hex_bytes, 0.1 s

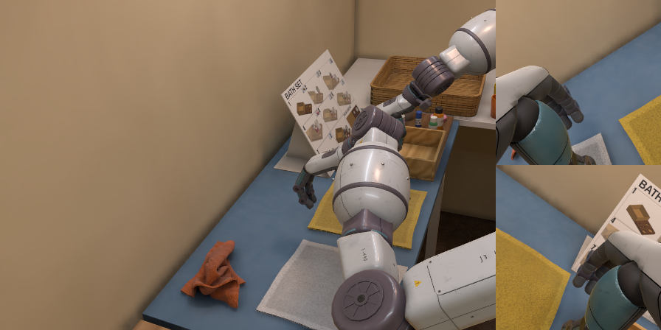R 322 764 1347, -1 100 0, -92 -1 40, 52, tips 21 22 153, 30 94 155, 6 94 155. L 130 749 1081, -2 100 0, 92 2 -40, 52, tips 22 -21 153, 30 -94 155, 6 -94 154. Camera 1693, -4 50 86, 100 8 0

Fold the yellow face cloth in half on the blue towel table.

8428018838008008009028008008008008008008008008008C0884872800800800904800800800800800800800800800
